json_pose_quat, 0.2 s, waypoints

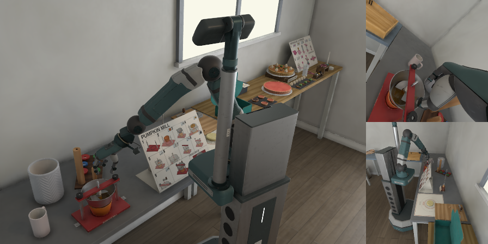R 219 540 193, 8 12 -99, 25 96 13, 25, tips 15 19 124, 15 75 126, 6 44 74. Base. Camera -878 866 1039, 74 -47 -48, -53 -85 2
{"arm": {"position": [0.219, 0.540, 0.193], "rotation": [0.032, 0.128, 0.989, 0.062], "gripper": 0.025, "thumb": [0.015, 0.019, 0.124], "index": [0.015, 0.075, 0.126], "middle": [0.006, 0.044, 0.074]}, "base": [0.000, 0.000, 0.000]}

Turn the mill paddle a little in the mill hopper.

{"arm": {"position": [0.212, 0.558, 0.193], "rotation": [0.118, 0.001, 0.992, 0.044], "gripper": 0.026}}
